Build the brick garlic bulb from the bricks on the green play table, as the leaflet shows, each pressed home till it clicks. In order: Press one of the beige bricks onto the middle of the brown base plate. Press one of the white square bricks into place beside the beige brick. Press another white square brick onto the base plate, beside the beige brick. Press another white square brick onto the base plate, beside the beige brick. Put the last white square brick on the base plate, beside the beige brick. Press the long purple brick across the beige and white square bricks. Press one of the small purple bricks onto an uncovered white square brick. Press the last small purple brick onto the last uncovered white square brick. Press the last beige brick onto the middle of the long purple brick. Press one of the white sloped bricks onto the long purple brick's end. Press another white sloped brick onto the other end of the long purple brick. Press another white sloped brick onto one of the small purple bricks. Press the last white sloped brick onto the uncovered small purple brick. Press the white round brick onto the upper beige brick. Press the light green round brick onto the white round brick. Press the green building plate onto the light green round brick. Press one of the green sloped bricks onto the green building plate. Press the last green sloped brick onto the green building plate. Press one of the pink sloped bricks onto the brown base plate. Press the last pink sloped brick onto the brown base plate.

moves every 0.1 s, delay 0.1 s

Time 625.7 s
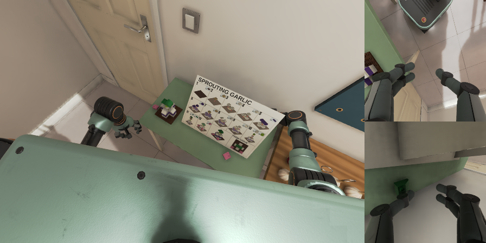C565 R599682351450567555431431522043t500469645i512530646m488530646e596615251 L438665314500600500414500448041t500530646i512471647m488472646e407618241

R500504499
R502502498
R504501497499500499500
R509501493498501498500t500497500
R514500490497501497500t500496501i500500501
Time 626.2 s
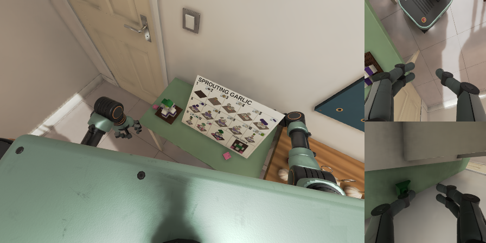C565 R600684351451568554430432523041t500472645i512530646m488530646e596615253 L438665314500600500414500448041t500530646i512471647m488472646e408618241

R518500486496500495500
R521500484494500493500t500495501
R521501482491500491500
R521501481489500490500
R519502481488500490500t500496501
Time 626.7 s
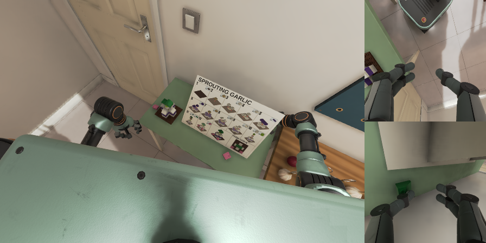C565 R611685343460580546423444530043t500470645i512530647m488530646e599614249 L438665314500600500414500448041t500530646i512471647m488472646e407618241

R518502481487500490500
R516502480486500489500
R515502480485500489500t500499500
R512502482486500490500t500502499
R509501485488500491500
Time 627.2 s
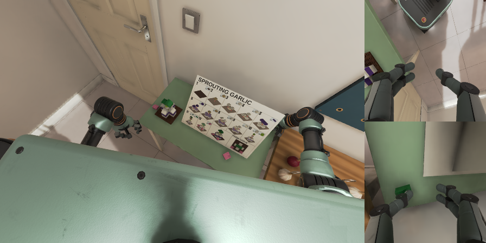C565 R620687332477594524414469541046t500467646i512530647m488530646e601614247 L438665314500600500414500448041t500530646i512471647m488472646e407618241

R506500490492500493500
R502498495
R500493498
R500487499
R500487500
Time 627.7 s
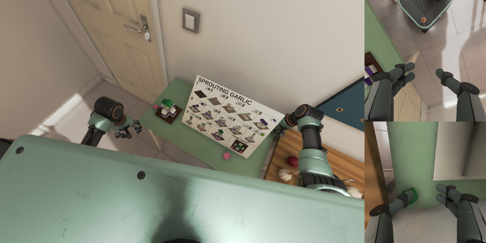C565 R622685328485598515412480544044t500469645i512530647m488530646e600614248 L438665314500600500414500448041t500530646i512471647m488472646e407618241

hold
R499498499
hold
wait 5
R500499499499502500500
R501499498497516501500
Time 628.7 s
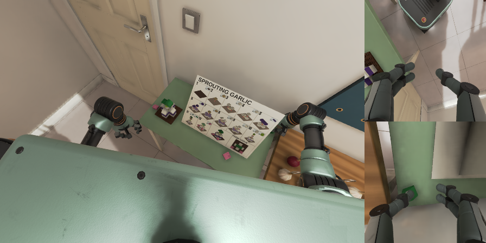C565 R622683328485598515412480544044t500469645i512530647m488530646e601614247 L438665314500600500414500448041t500530646i512471647m488472646e407618241

R502499496494530503500
R503499495492537504500
R504499495492538503500
R504500494493539503500
R504500494493539503500
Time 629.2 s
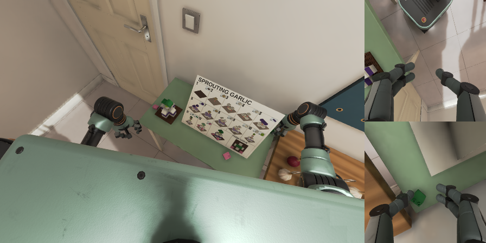C565 R624683327487599511446484583044t500469645i512530647m488530646e601613248 L438665314500600500414500448041t500530646i512471647m488472646e407618241

R505500494493538503500
R506501494494538503500
R506502493494539503500
R505502493494537503500
R503504495497523502500
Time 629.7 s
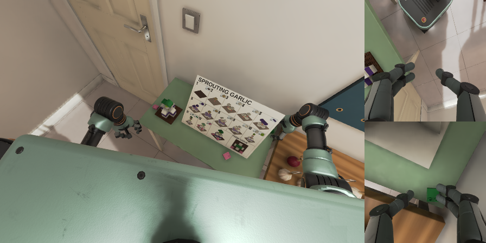C565 R627684324488599508516494599044t500469645i512530647m488530646e602613247 L438665314500600500414500448041t500530646i512471647m488472646e407618241

R501507498499509500500
R500508499
R500506500
R499503499
hold
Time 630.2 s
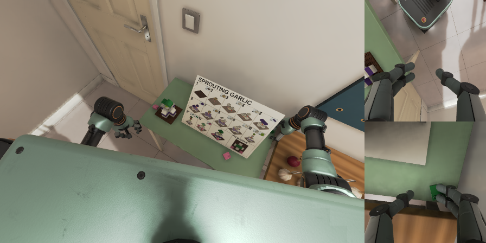C565 R628688323488599507536498593044t500469645i512530647m488529646e602613248 L438665314500600500414500448041t500530646i512471647m488472646e407618241

R496500497m500501501
R493500495m500501501
R491500493m500501501
R489500492
R490500492
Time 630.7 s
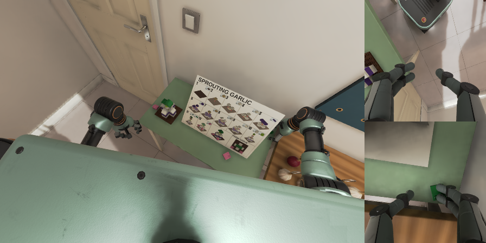C565 R626688321489599508536497593045t500469645i512530647m488531647e601614245 L438665314500600500414500448041t500530646i512471647m488472646e407618241

R491500493
Rm500499500
R498497498
R499491499
R500486500500498500500
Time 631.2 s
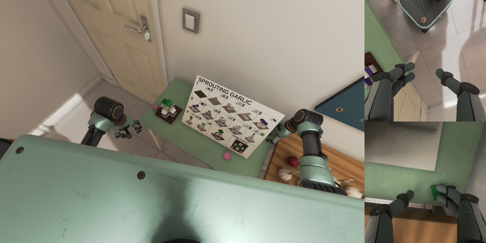C565 R622687319489599507536497593045t500469645i512530647m488531647e600615242 L438665314500600500414500448041t500530646i512471647m488472646e407618241

R503487505500489499500
R506491511499479498500
R506497514499475497500
R506501514499476496500
R503502507500485497500
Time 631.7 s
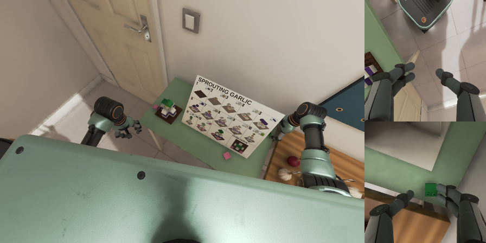C565 R624683323490599504511497599044t500469645i512530647m488530647e600614248 L438665314500600500414500448041t500530646i512471647m488472646e407618241

R501500502500494499500
hold
R500498499
hold
hold
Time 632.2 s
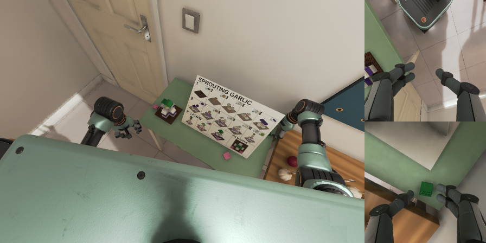C565 R625684325491600502497498600044t500469645i512530647m488530647e599613252 L438665314500600500414500448041t500530646i512471647m488472646e407618241

R499499500
hold
hold
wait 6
R501507500
R501515500500499500500
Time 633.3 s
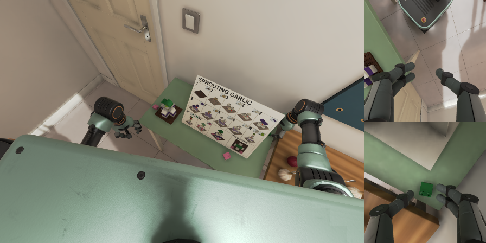C565 R625684325492600502497498600044t500469645i512530647m488530647e599613252 L438665314500600500414500448041t500530646i512471647m488472646e407618241

R500516500
R500513499
R500509499
R500505499
hold
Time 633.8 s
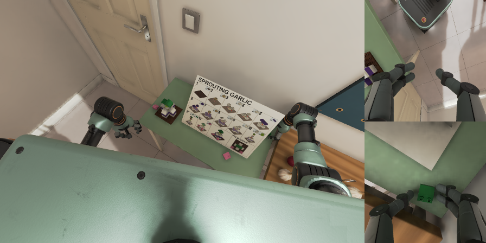C565 R626691325491600501496498600044t500469645i512530647m488530647e598613255 L438665314500600500414500448041t500530646i512471647m488472646e407618241

R499500500
hold
hold
hold
Rt500511501m500489500
hold
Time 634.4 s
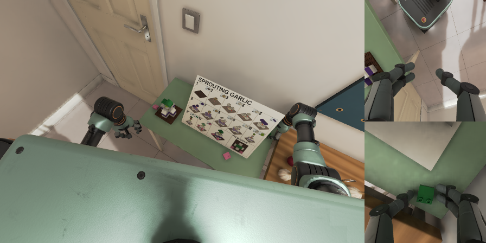C565 R626692325491600502496498600044t500469645i512530647m488530647e597613255 L438665314500600500414500448041t500530646i512471647m488472646e407618241

Rt500509500
hold
Rt500504499m500495499
Rt500505498m500493498
Rt500507498m500491498
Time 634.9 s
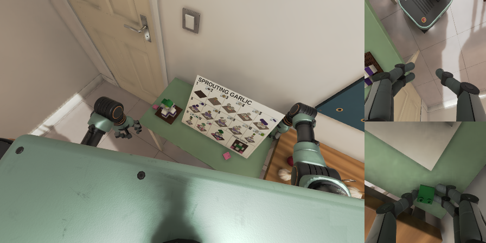C565 R626692325491600502496498600031t500478646i512530647m488522647e597613255 L438665314500600500414500448041t500530646i512471647m488472646e407618241

R500499499t500507497m500489496
Rt500508498m500487496
Rt500508497m500485495
hold
hold
R500492499
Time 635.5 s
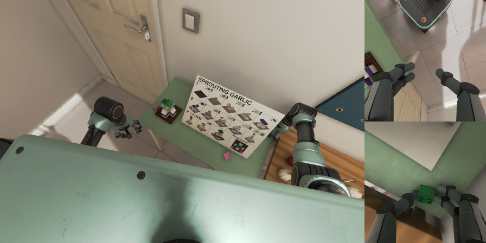C565 R626692325491600501496498600029t500479645i512530647m488521647e598613255 L438665314500600500414500448041t500530646i512471647m488472646e407618241

R500484499
R501476497
R503470496501500501500
R507471492505499503500
R509475488508499507500
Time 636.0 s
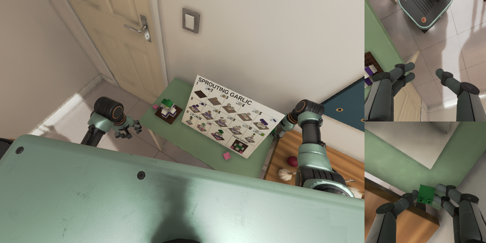C565 R627683325491600502496498600030t500479645i512530647m488521647e600613251 L438665314500600500414500448041t500530646i512471647m488472646e407618241

R507477478508497507500
R502476468506495505500
R492478460503494501500
R482479457502493499500
R475482456500493497500
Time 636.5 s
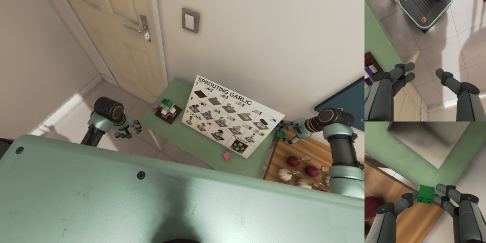C565 R628670312484598512490486598030t500479645i512530647m488521647e613607229 L438665314500600500414500448041t500530646i512471647m488472646e407618241

R472485458499495497500
R467488462499496497500
R462489464499497497500
R458491471499498497500
R455494478498498497500
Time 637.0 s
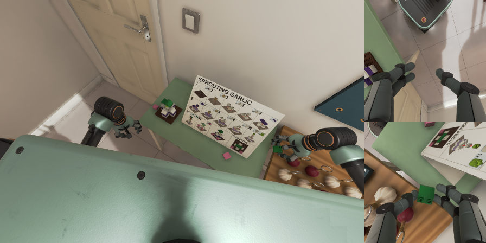C565 R611663291489599511480487597030t500479645i512530647m488521647e624591206 L438665314500600500414500448041t500530646i512471647m488472646e407618242

R455497485498499497500
R458498490
R465498493499500498500
R473499495
R485499497499500499500
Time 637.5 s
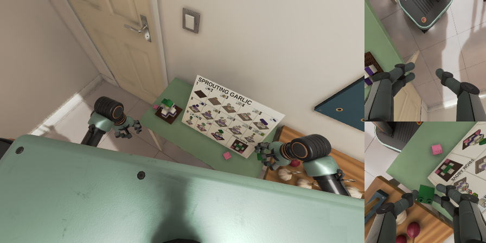C565 R590661283494599508478490597030t500479645i512530647m488521647e607606200 L438665314500600500414500448041t500530646i512471647m488472646e408618242

hold
hold
hold
hold
hold
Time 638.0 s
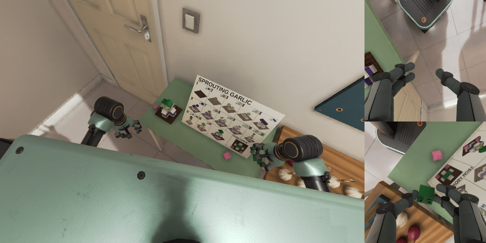C565 R586661282494600507478491597030t500479645i512530647m488521647e600611200 L438665314500600500414500448041t500530646i512471647m488472646e408618241

R499497499 L499497499
R499490499e499492500 L500490499e500491500
R500482499e499483500 L500482499e501483500
R500478499e499478500 L500478500e501479500
R500480499e499479500 L500480499e501479500
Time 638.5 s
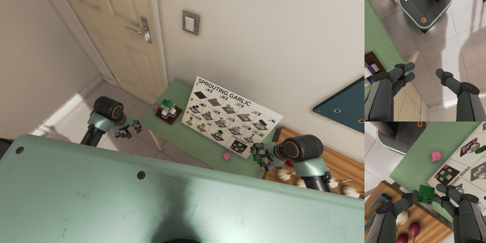C565 R586660282495600507478492597030t500479645i512530647m488521647e600611200 L438664314500600500414500448041t500530646i512471647m488472646e407618242

R500486499e498485500 L500486499e501484499
hold
hold
hold
L500498500
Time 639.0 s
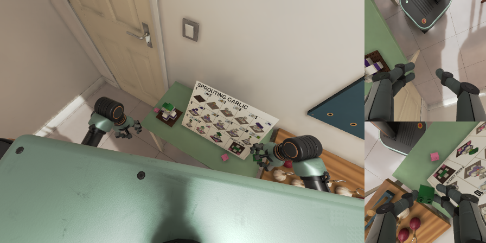C565 R586661282494600507478492597030t500479645i512530647m488521647e599612200 L438665314500600500414500448041t500530646i512471647m488472646e408618241

hold
B500501500
L499499499 B501506500
B502514500
R498498500 B503523500
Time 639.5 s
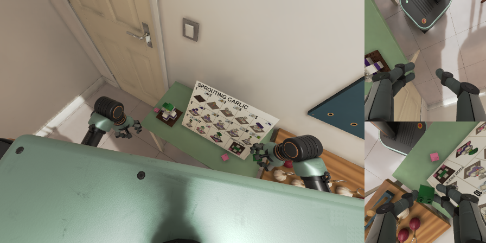C565 R586661282494600507478491597030t500479645i512530647m488521647e599611200 L438665314500600500414500448041t500530646i512471647m488472646e407618242

B504531501
B506539501
B507546500
L499500500 B508553500
B508558501
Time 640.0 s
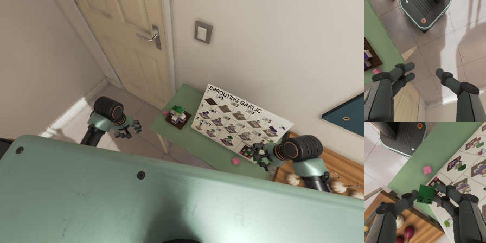C565 R586661282494600508478491597030t500479645i512530647m488521647e599611200 L437665314500600500414500448041t500530646i512471647m488472646e407618242

B509562501
B509566501
B509568500
B510569501
B510570501
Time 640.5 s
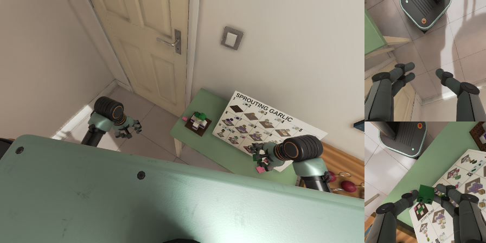C565 R586661282494600507478492597030t500479645i512530647m488521647e600611200 L438665314500600500414500448041t500530646i512471647m488472646e408618241

B510568501
B510570500
B510566500
B509561501
B508557501
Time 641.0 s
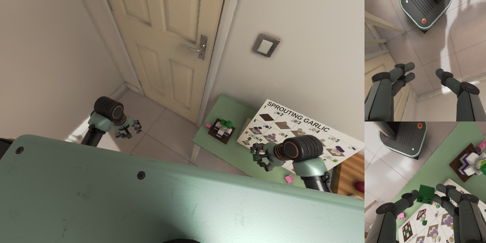C565 R586661282495600507478492597030t500479645i512530647m488521647e600611199 L438665314500600500414500448041t500530646i512471647m488472646e408618241

B507552501
B506544500
B505537500
B504530500
B503521501
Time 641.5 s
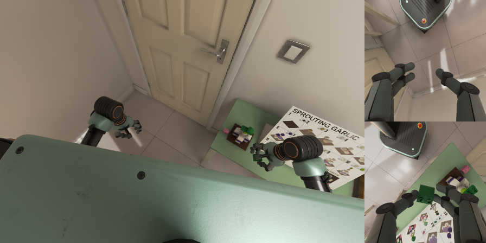C565 R587661282495600507478492597030t500479645i512530647m488521647e600611199 L438665314500600500414500448041t500530646i512471647m488472646e408618241

B502513500
hold
hold
hold
hold
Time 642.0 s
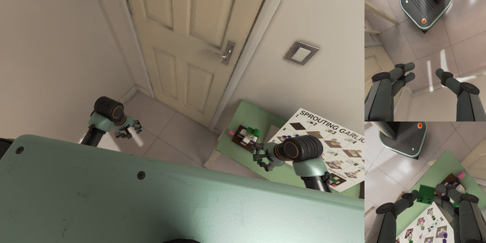C565 R586661282495600507478492597030t500479645i512530647m488521647e600611199 L438665314500600500414500448041t500530646i512471647m488472646e408618241

hold
hold
hold
hold
hold
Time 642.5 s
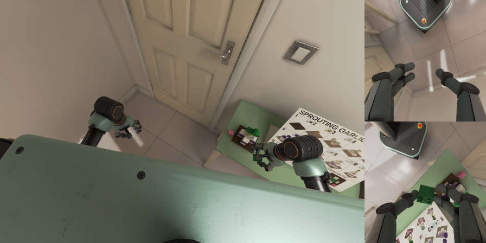C565 R586661282495600507478492597030t500479645i512530647m488521647e600611200 L438665314500600500414500448041t500530646i512471647m488472646e408618241

R502500511500504500500
R503501524499509501500
R504502537499513501500
R505503545498516501500
R506504549498518501500
